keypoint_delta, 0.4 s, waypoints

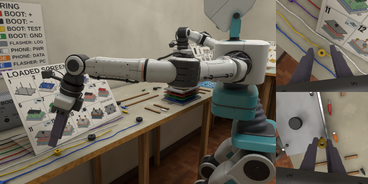R 260 270 1235, 0 100 0, -41 0 91, 20. L -271 333 600, -37 93 -1, -3 0 100, 40. Base. Camera 390, 0 28 96, 100 1 0

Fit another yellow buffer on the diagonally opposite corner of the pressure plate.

R498508500499500505502500496 L499500500502501500501500500 B500500500
